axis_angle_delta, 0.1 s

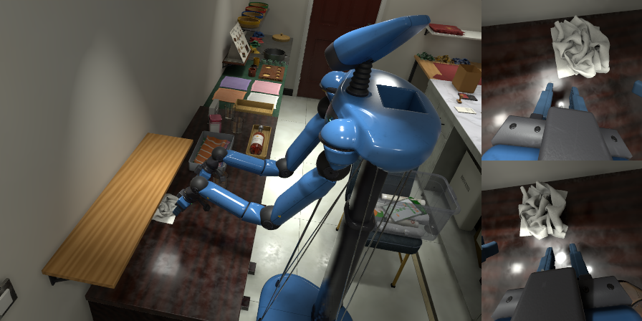R 654 -83 105, 52 17 -84, 18 -98 -9, 32. L 668 94 106, 46 -17 -87, -33 -94 0, 34. Base. Camera 257 1257 1247, 11 -81 -57, -98 -18 7

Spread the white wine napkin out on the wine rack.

right position: 0.3 0.6 -1.2; rotation: 0.41 -0.49 0.77 5.1
left position: 1.0 -0.3 -1.1; rotation: -0.06 -0.11 -0.99 7.6; gripper: 3.3
base: 0.0 0.0 0.0
